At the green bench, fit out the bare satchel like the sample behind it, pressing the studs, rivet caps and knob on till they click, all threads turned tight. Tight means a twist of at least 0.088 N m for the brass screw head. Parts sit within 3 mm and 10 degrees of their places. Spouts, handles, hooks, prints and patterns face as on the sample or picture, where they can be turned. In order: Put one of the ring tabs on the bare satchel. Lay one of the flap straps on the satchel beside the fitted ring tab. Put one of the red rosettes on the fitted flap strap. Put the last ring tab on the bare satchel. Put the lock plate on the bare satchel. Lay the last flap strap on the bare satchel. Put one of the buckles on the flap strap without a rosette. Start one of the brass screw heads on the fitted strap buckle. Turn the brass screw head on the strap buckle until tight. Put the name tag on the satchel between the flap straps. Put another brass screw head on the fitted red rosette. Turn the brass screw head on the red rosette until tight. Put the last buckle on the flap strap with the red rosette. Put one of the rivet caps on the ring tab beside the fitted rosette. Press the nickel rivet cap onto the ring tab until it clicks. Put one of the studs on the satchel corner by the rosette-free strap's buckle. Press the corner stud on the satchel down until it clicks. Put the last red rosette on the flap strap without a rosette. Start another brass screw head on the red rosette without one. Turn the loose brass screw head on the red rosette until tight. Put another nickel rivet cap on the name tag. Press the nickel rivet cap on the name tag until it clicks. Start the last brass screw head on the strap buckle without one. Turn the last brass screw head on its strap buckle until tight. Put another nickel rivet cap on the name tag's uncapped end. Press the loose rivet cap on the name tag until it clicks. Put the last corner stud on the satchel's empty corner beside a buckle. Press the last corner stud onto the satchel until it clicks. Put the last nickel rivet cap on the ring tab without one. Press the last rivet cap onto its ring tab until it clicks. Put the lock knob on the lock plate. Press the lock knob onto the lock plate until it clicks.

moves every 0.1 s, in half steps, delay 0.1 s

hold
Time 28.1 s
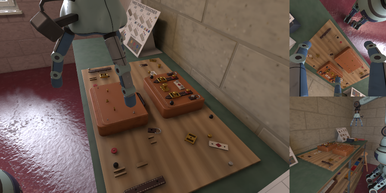C538 R485541323500600500436500577142t500418647i571541647m429541647e402461299

Rt500498499i502501499m498501499
Rt500490495i509505495m491505495
Rt500481488i517510489m483510489
Rt500477483i521512484m479512484
Rt500483485i517510486m483510486
hold
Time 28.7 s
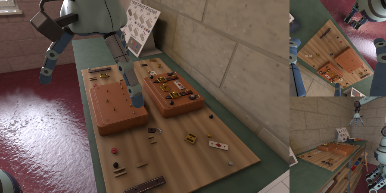C538 R485541323500600500436500577142t500396632i589551635m411551635e402461299

Rt500497497
hold
hold
R507508505
R516520509501502498500
R530536516499506497500
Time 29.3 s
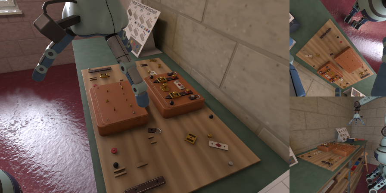C538 R486543323500600500436500577142t500391627i596555629m404555629e402461299

R541550521499508497500
R552562526501510496500
R559572531502510494500
R564578534502510494500
R565580536502510494500
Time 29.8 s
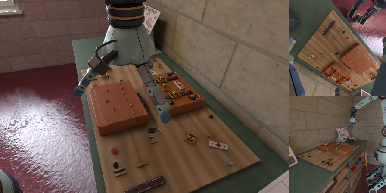C538 R498559330503600500442502582142t500391627i596555629m404555629e416464304

R567578534500512493500
R565578533500512493500
R564578534500510493500
R565580536500510493500
R567580534500512493500
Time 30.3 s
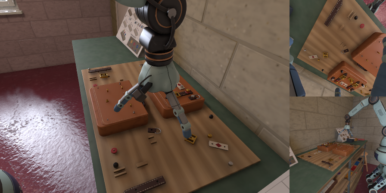C538 R516580340508600499451505587142t500391627i596555629m404555629e437473312

R567580534502512494500
R565580536502510494500
R565578536500510493500
R560570532500510493500
R551560525499510494500
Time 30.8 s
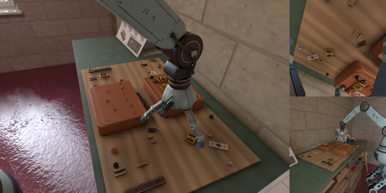C538 R535603350513599498461507592142t500391627i596555629m404555629e460492323

R538546519499508494500
R527532517501506496500
R516518509
R506508502
hold
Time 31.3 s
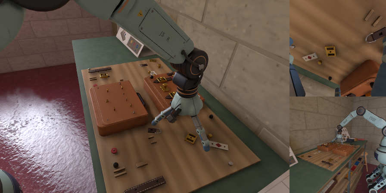C538 R541611354515599497465508593142t500391627i596555629m404555629e465500326

hold
R496504499
R493510500
R490512500
R490512500
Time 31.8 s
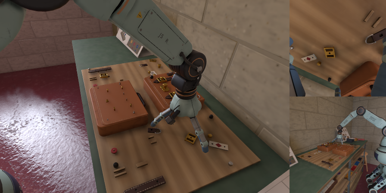C538 R540613353515599497465508593142t500391627i596555629m404555629e465500326

hold
hold
hold
R500502500
R500508500
R500512500
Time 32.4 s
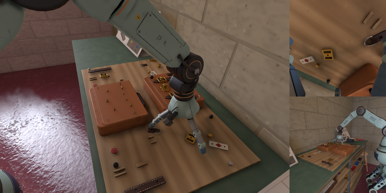C538 R539614353515599497465508593142t500391627i596555629m404555629e465500326

R500512500
R500510500
R500510500
R500512500
R500512500
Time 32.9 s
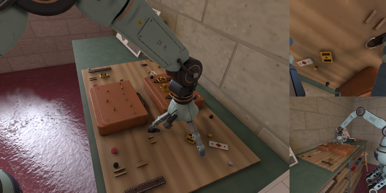C538 R539617353515599497465508593142t500391627i596555629m404555629e466501327

R500510500
R500498500
hold
Ri499500501
hold
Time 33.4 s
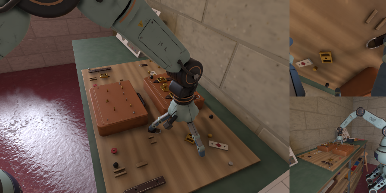C538 R539618353515599497465508593142t500391627i596555628m404555629e466502327

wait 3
R500502500i499499501
R503502499
R507502497i498499501
R511502495
R515500493
R517502493499500497500
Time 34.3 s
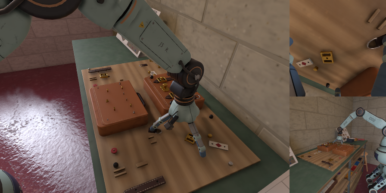C538 R540618353514599497465508593142t500391627i594555629m404555629e467503326

R517502493
R517502493i501500499
R517502493
R515502493
R512502494i502500499
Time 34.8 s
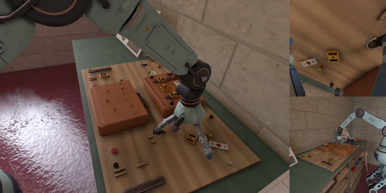C538 R544618351515599497465508593142t500391627i594555629m404555629e469505326

R508500496
R504496501i501500499
R502488501
R500478500
R498468499
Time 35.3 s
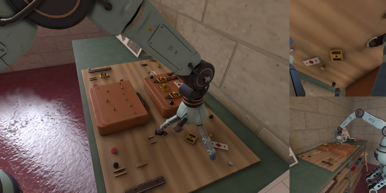C538 R546616350515599497465508593142t500391627i595555629m404555629e469504325

R500464500i501501499
R500468500
R500476500
R500486500
hold
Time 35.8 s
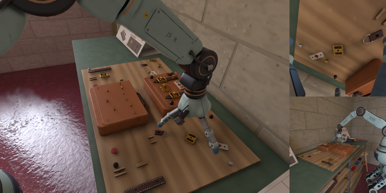C538 R546608350516599497465509593142t500391627i596555628m404555629e467501324

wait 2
Rt500501501i499499501m501499501
Rt500507507i493496507m507496507
Rt500517514i484491513m515491513
Rt500523516i479488515m521488515
Rt500520512i482489512m518489512
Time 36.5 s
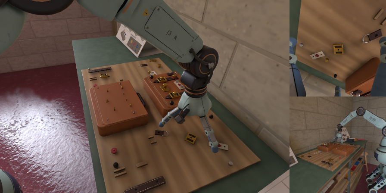C538 R546608350516599497465509593142t500403637i586550637m414550637e467501324

hold
Rm505497503
Rt500501501
hold
R500496500t500511500i489494500m511494500
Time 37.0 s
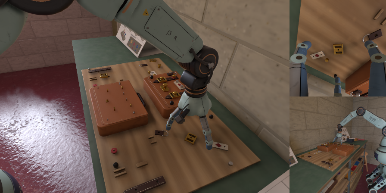C538 R546608350516599497465509593142t500418646i572541646m428541647e467501324

R500488500t500512500
R499482502t500510500i490495500m509495500
R499482502t500507500i490495500m509495500
R497482501500504500500t500506500i490494500m509495500
R496482499499510502500t500505500i490494500m509495500
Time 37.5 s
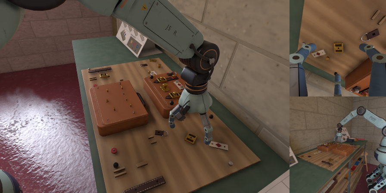C538 R546604350516599497466509594116t500433647i556533647m443533647e465499324

R492484502501518503500t500506500i490494500m509495500
R491486503502524501500t500507500i490494500m509495500
R488488504501530503500t500508500i490494500m509495500
R486490503501536503500t500508499i490494496m510495499
R483494503501538503500t500508500i490494492m510494495
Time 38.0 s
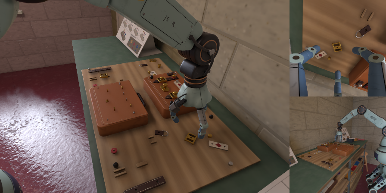C538 R543600351513599494487508599086t500444647i541524647m457525647e463497324

R482494505501538503500t500508500i488493487m510494491
R482496505502538504500t500509499i490494490m511493487
R482498505503538502500t500512494i490495494m510494491
R482500505502538501500t500512490i493496498m510495495
R482500505502538501500t500512488m503499498
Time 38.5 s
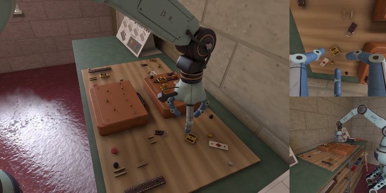C538 R538599352509599492522506597050t500459643i524514633m474515634e462496325

R483500503503538502500t500511492m504498499
R483500503503538502500t500509496
R482500502503538502500t500506499
R481502504503538502500t500496503i498499499m502499499
R482502505502538501500t500496501i494497497m505497497
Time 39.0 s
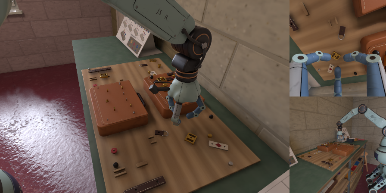C538 R533599353504600492555504583034t500474633i521512633m479513633e461494325

R482502505502536501500t500503499i501500500m500499500
R482504505503538502500i502501501m499500501
R482504502503538502500t500505498
R483504503503538499500
R482504505503538499500
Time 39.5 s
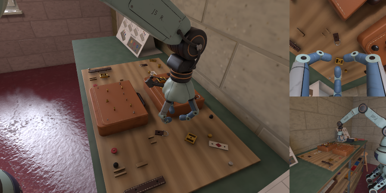C538 R529600354501600493581504559032t500476633i521512633m479512632e459493325

R482506505504538501500
R483506503504538501500
R484508501503538499500
R484508501503538499500
R486510503503536499500
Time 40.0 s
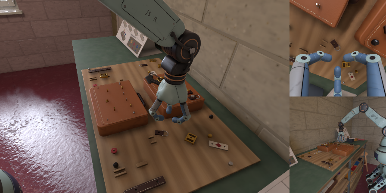C538 R524602355499600496596502526032t500476632i521512633m479512632e458491325

R486512503503538499500
R486514503503536499500
R489516502501532498500
R492518502501528498500
R494518501501522498500
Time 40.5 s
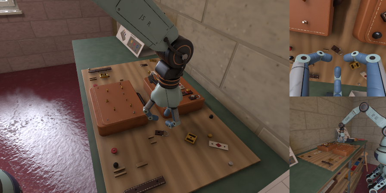C538 R521605355499600498600500496032t500476632i521512633m479512632e457491325

R497518501501512498500
R500518500
R500518500
R500518500
R500516500
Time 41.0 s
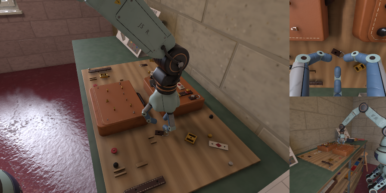C538 R520611355500600499599500486032t500476632i521512633m479512632e459493326

hold
hold
R500498500500502500500
hold
hold
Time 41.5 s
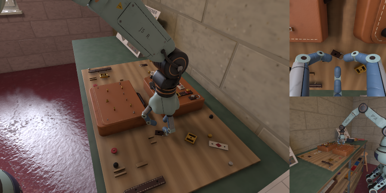C538 R520612355500600499599500485032t500476632i521512633m479512632e459493326

R497512498
R493522495
R493526495
R493526495
R494526498
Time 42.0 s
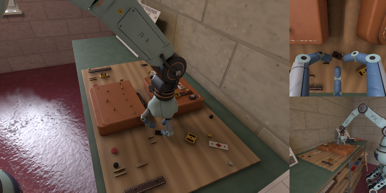C538 R519616355500600499599500485032t500476632i521512633m479512632e460495327

R496526499
R498520499
R500514500
hold
R500502500
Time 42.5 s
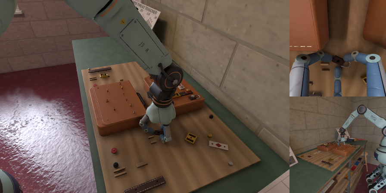C538 R518622354500600499599500485032t500476632i521512633m479512632e462497327

hold
hold
R500502500
R500508500
R500500500
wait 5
Rt500501500i499500500m501500500
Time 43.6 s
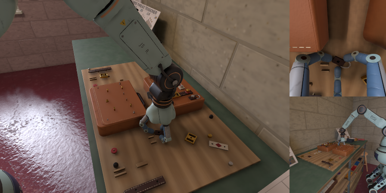C538 R518622354500600499599500485032t500476632i521512632m479512633e462497327

Rt500505500i496498500m504498500
hold
Rt500504500i496497500m504498500
Rt500503500i496497500m504498500
Rt500503500i496498500m504498500
Rt500503500i496498500m504497500
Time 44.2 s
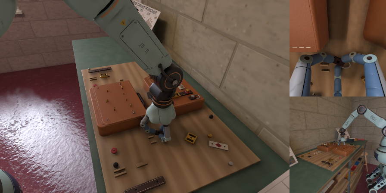C538 R518622354500600499599500485020t500482633i516509633m484509633e462497327

Rt500499500i498500499m502499499
Rt500501499i495498497m504498497
R500504500t500503497i493496495m507496495
hold
hold
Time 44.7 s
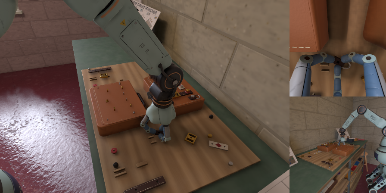C538 R518622354500600499599500485018t500483632i515508632m485508632e462497328

Rm506498496
R500502500
Ri494498497
R500504500
hold
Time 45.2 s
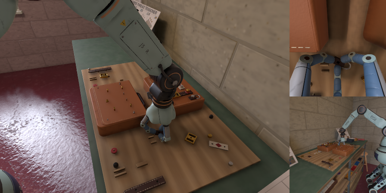C538 R518622354500600499599500485018t500483631i515508632m485508632e462497328

R500502500
hold
hold
R500492500
R498482499
R497464501m506498497
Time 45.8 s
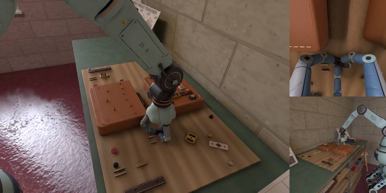C538 R518620354500600499599500485018t500483631i515508632m485508632e461496327

R496448502
R485440507500490500500
R474442513500480500500t500502499
R462450520500468500500
R453460526500460500500
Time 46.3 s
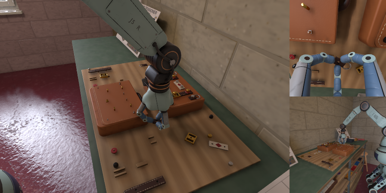C538 R514607356501600499600499496017t500484631i515508632m485508632e455489325

R443470529500456500500
R440478531500456500500
R443490529500464500500
R450500526500476500500
R469510517500488500500
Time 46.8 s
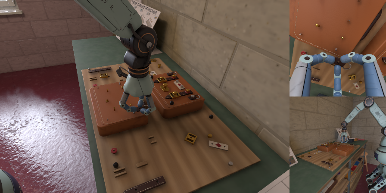C538 R498601365502600500594498533017t500484631i515507632m485508632e443480326

R488518506i494498496
R497514501
hold
R500500500
hold
